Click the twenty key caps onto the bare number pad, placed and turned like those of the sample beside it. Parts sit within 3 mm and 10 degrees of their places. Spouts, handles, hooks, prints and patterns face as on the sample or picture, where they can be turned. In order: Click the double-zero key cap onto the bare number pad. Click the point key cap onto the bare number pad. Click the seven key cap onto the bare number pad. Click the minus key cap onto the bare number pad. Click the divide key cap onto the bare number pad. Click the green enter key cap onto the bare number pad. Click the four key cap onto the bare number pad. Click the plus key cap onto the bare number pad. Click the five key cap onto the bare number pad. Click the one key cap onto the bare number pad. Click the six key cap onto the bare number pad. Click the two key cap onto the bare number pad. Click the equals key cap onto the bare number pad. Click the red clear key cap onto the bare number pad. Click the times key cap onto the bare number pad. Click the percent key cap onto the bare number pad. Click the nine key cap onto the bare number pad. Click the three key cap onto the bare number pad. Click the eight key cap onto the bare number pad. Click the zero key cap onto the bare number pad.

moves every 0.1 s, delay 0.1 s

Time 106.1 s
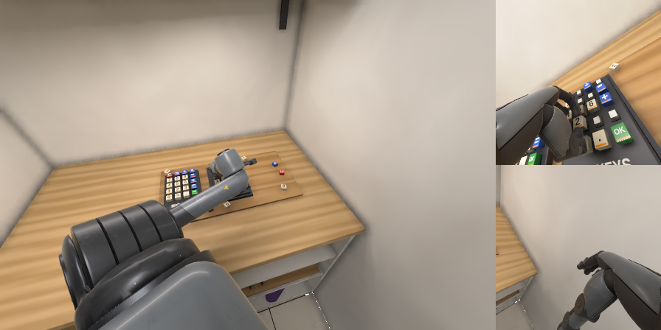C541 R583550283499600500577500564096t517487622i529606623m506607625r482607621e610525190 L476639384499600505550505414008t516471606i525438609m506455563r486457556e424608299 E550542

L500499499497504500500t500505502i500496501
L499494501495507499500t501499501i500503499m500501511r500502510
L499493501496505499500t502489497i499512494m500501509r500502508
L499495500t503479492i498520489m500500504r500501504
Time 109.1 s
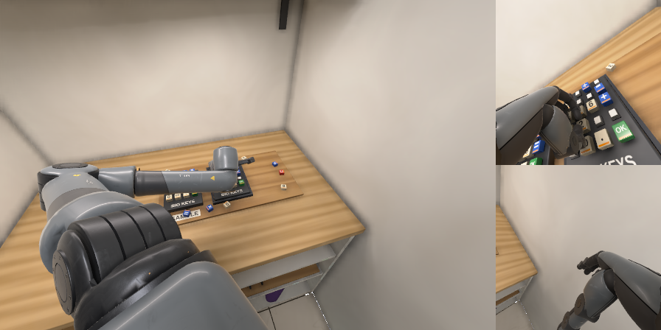C541 R583550283499600500577500564096t517487622i529606623m506607625r482607621e610525190 L476639384500600501545501411001t517466608i525441611m506456575r487459567e409569318 E550542

Lt499504502i500499499e507459517
L498501500t499510502i500494499e507468513
L498497500t500517501i501491499
L494495493500493500500t500517501
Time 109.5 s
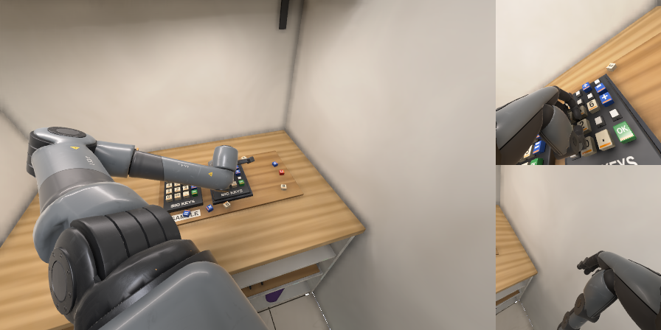C541 R583549283499600500577501564096t517487622i529606623m506607625r482607621e610525190 L475638384500600500545500411011t517473610i525436610m506456575r487459567e411556322 E550542

L486493482500482500500
L476494469500470500500t500498499e493511490
L469495460500460500500t500493498e490516485
L464497456500454501500e489522481
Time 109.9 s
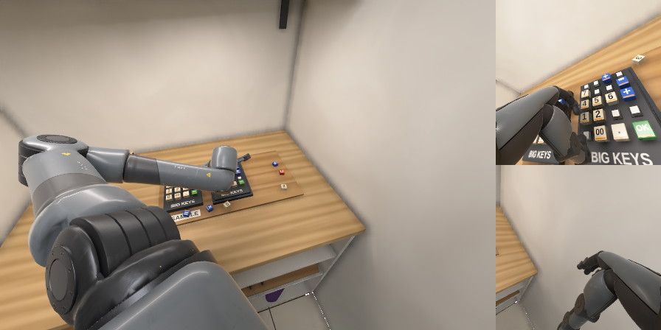C541 R583550283499600500577500564096t517487622i529606623m506607625r482607621e610525190 L466636373501600501577500436019t517480609i526432609m506456575r487459567e407561317 E550542

L462499454499452501500e488526476
L463502454499452501500e488528471
L463505455499453501500e488518471
L471507464500463501500e490503479
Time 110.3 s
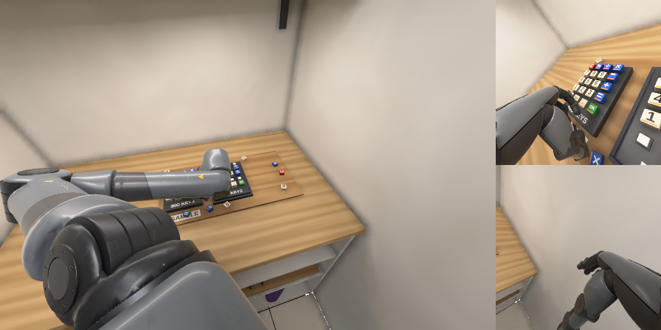C541 R583550283499600500577500564096t517487622i529606623m506607625r482607621e610525190 L450637354501600501600499501016t517476608i526432609m506456575r487459567e402571305 E550542

L479509477500476500500e493501484
L488507489499488500500
hold
hold
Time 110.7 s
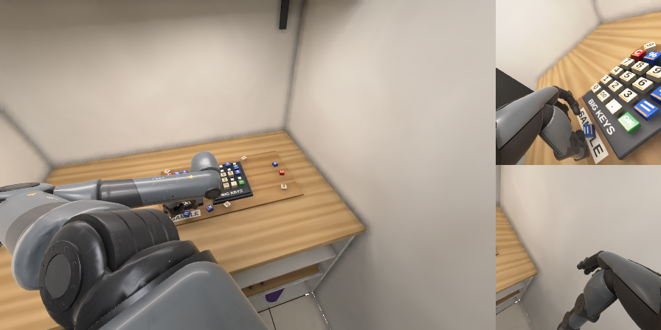C541 R583550283499600500577500564096t517487622i529606623m506607625r482607621e610525190 L444639347500600501597499524016t517476608i526432609m506456575r487459567e400571300 E550542

L500500500500500500500
hold
hold
hold
hold
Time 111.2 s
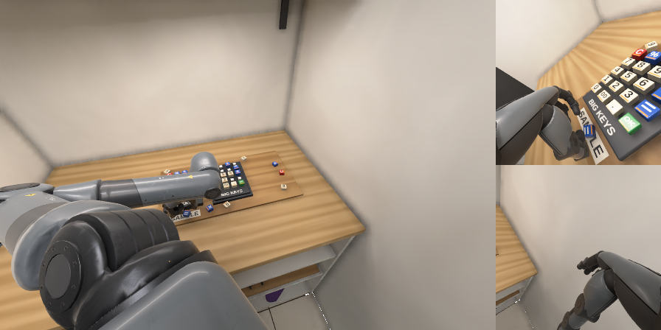C541 R583550283499600500577500564096t517487622i529606623m506607625r482607621e610525190 L444639347501600501597499524016t517476608i526432609m506456575r487459567e400571300 E550542

L501501500
L504508500500501501500e502506502
L506515499500502501500e505512503
L505517499e504511502
L502515500500501500500i500503500e503507501
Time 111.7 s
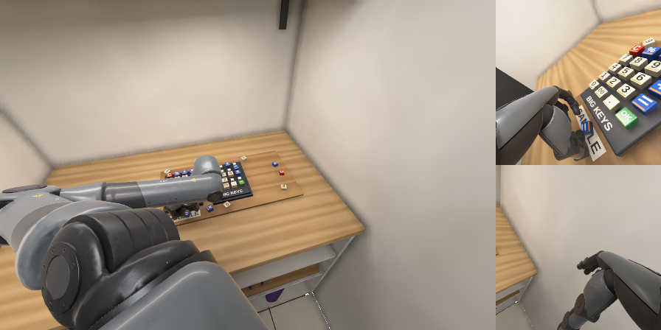C541 R583550283499600500577500564096t517487622i529606623m506607625r482607621e610526190 L445643347500600500598500522016t517476608i526432609m506456575r487459567e401575301 E550542

L500510500t500494500i499505500
L500505499t500490500
Li499505500
Li499505500
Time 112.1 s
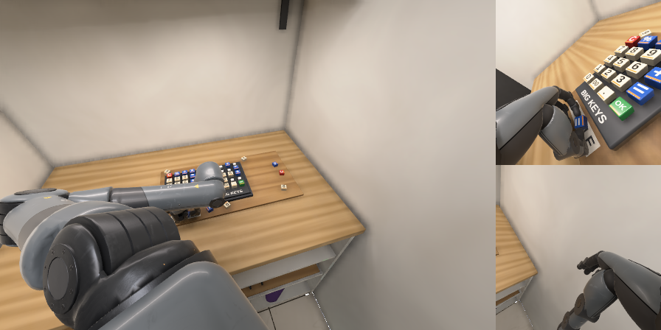C541 R583550283499600500577500564096t517487622i529606623m506607625r482607621e610526190 L446647347500600500598500521008t517470608i526436609m506456575r487459567e402576301 E550542

Lt501498497i499508496m500500498r500500499
Lt502490493i499516490m500500497r500500497
L500498500t503482489i498521485
L500494500i499519488m500500497r500500497
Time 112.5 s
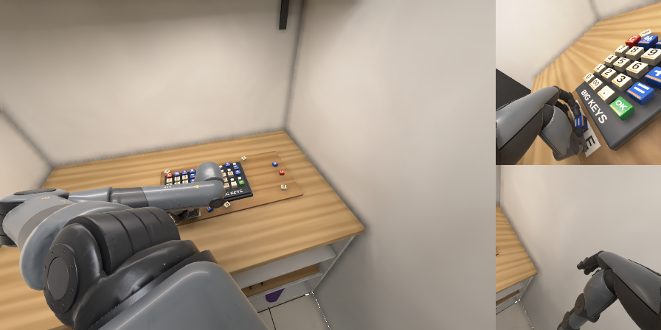C541 R583550283499600500577500564096t517487622i529606623m506607625r482607621e610526190 L445647347500600500598500522007t517471607i525439608m506456573r487459565e402576301 E550542

L502485502500503500500t504479490i498521488m500500497r500500497
L504477504500508500500m500500497e497487503
L509474508500516500500i498521487m500500497r500500497e497480508
L514476512500524500500i498520486m500500497r500500497e499478511
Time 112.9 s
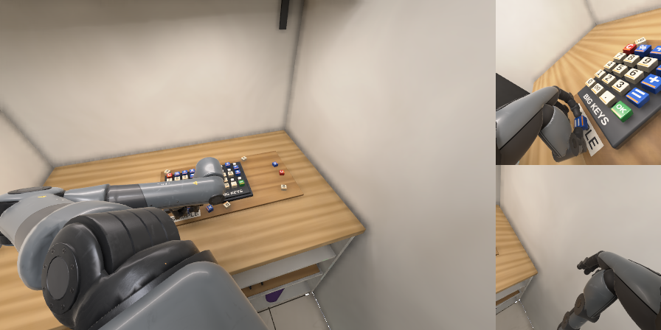C541 R583550283499600500577500564096t517487622i529606623m506607625r482607621e610526190 L447640348500600500599500513007t516470608i525439610m506456570r487459562e401571302 E550542

L519485517500534500500t504481490i499519487m500500497e501476513
L523495522500542500500t504482491i499518488m500500497r500499497e503472515
L525500524500546500500t504483492i499517489m500500497e502474511
L526501524499548500500t503483492e498497497
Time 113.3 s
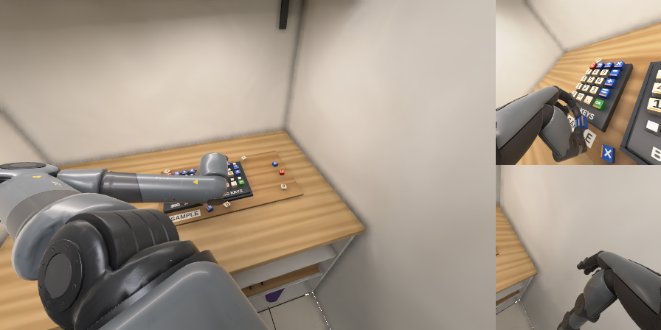C541 R583550283499600500577500564096t517487622i529606623m506607625r482607621e610526190 L455635356500600500592501460007t517470608i525439610m506456566r487459558e401560308 E550542

L527500524499549500500m500499498r500499499e493520482
L527500524500549499500t503484492i499516490e493529475
L526501524500549499500r500499499e495523478
L526501525500549499500e497514485
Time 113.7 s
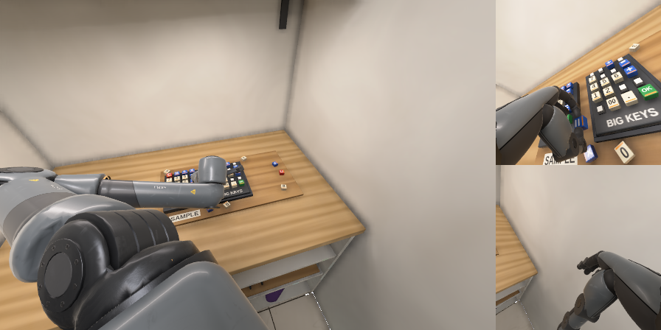C541 R583550283499600500577500564096t517487622i529606623m506607625r482607621e610525190 L467634366499600499542500409007t517470608i525439610m506455564r486458557e399569301 E550542

L527501526501549499500e498501495
L527500526501548498500e501497504
L526499525500548498500e504487515
L526499525500547499500e509481526
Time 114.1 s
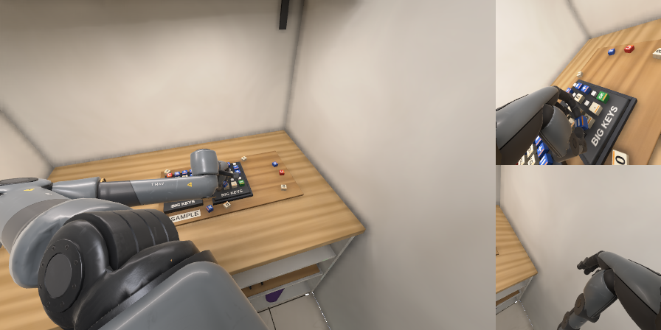C541 R583550283499600500577500564096t517487622i529606623m506607625r482607621e610525190 L479635377499600500471500404007t517470608i525439610m506455564r486457556e400567303 E550542

L524499524500544499500e515471535
L522498522500539498500
L518499518500531498500e521472532
L513502513500523499500e519491524
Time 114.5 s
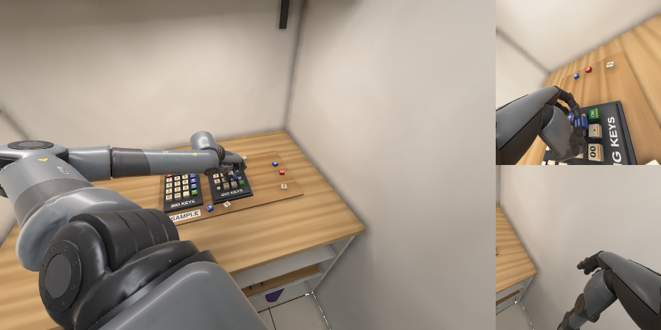C541 R583549283499600500577500564096t517487622i529606623m506607625r482607621e610525190 L489635386499600500421499439007t517470608i525439610m506455564r486457556e408553318 E550542

L508504508501515499500
L504505504501508499500
L501504502
hold
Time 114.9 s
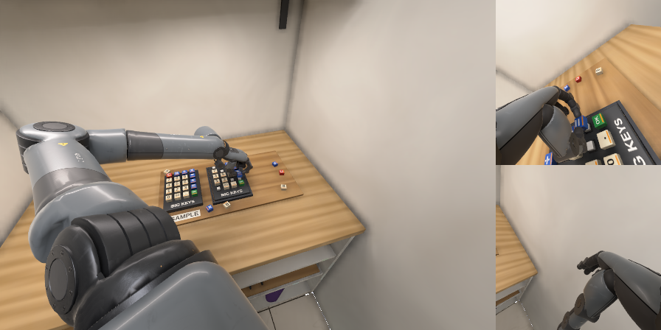C541 R583550283499600500577500564096t517487622i529606623m506607625r482607621e610525190 L492637389500600501410500456007t517470608i525439610m506455564r486457556e411554322 E550542

hold
hold
hold
L498505499503495499500
L498509499505491497500
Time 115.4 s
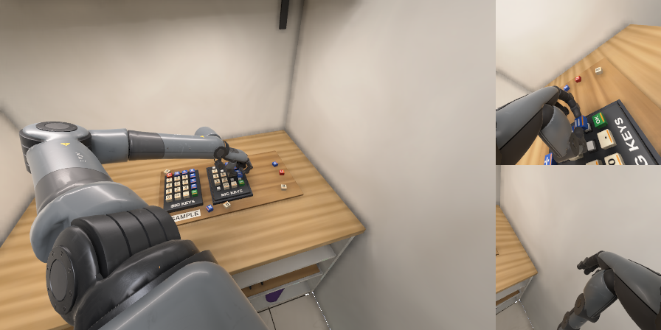C541 R583550283499600500577500564096t517487622i529606623m506607625r482607621e610525190 L492637389500600501411501455007t517470608i525439610m506455564r486457556e411554322 E550542

L499510498503493497500
L500508499
L500508500
L500509500e501502501
